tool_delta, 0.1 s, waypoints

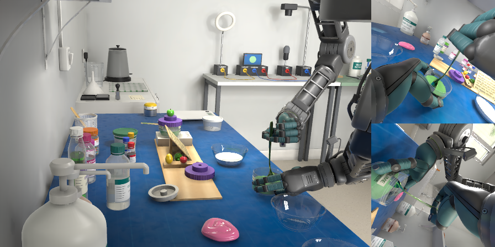R 223 280 954, -86 4 -52, 51 -7 -86, 0, tips 18 39 105, 20 50 106, 7 45 63, -10 43 56. L 239 408 965, -59 46 67, 75 2 66, 71, tips 15 -6 124, 24 -91 125, 6 -91 125, -10 -43 56. Base. Camera 433, 1 25 97, 100 -3 0

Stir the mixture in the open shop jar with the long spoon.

R498479516501500499500t503515491i503487491r500500500 L501499500500500500485t502466495i499518500m499516498r500500500 B500500500
